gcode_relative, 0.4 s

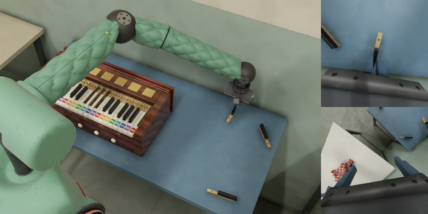R 810 -463 437, 0 0 -100, 35 94 0, 110. L 921 -21 56, 0 0 -100, -23 97 0, 9. Camera -18 -520 1243, 46 46 -76, 72 -69 1

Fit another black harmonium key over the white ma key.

T1 G91 G1 X-0.4 Y0.1 Z0.3
T2 G91 G1 X-45.4 Y43.2 Z83.1 A-0.2 B-0.1 C-18.1 S0.1
